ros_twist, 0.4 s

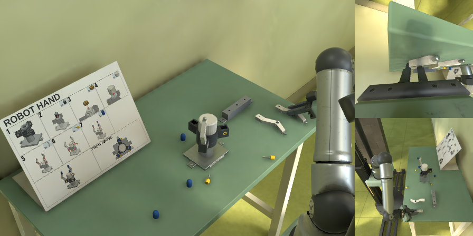R 415 -430 15, 75 34 -57, -42 91 0, 17. Base. Camera -166 775 1073, 53 -54 -65, -72 -70 0

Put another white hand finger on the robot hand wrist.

twist: {linear: {x: 0.006, y: 0.026, z: 0.116}, angular: {x: 0.07, y: 0.12, z: 0.00}}
gripper: {position: 0.000}
cmd_vel: {linear: {x: 0.000, y: 0.000}, angular: {z: 0.000}}
